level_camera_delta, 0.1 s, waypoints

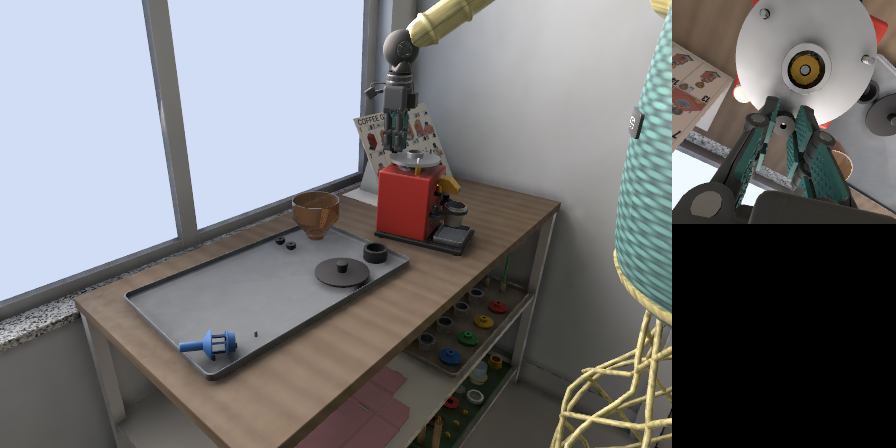R 159 297 1162, 0 100 0, -41 0 -91, 20. Base. Camera 1327, 0 42 91, 100 -1 0

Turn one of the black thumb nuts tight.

R500500500500573500492 B500500500
